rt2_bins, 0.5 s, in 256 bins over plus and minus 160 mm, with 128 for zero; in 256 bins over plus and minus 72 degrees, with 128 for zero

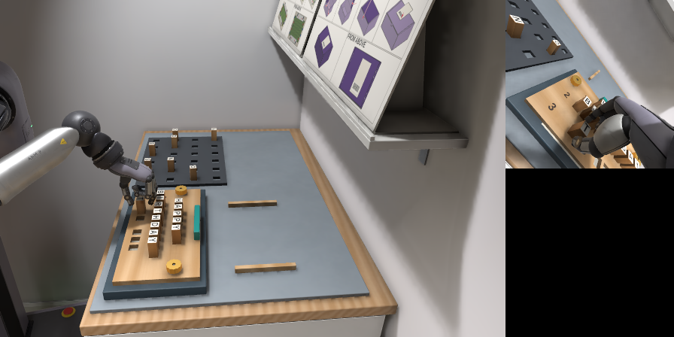R 378 -277 70, -2 -1 -100, 99 -15 -2, 17, tips 13 18 105, 13 60 106, 5 36 62, -8 34 55. Base. Camera 389 -1061 552, 26 84 -47, 96 -28 3

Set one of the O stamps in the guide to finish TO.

0 129 131 147 128 128 128 201 128 128 128 128 128 128 128 128 128 128 128 128 128 128 128
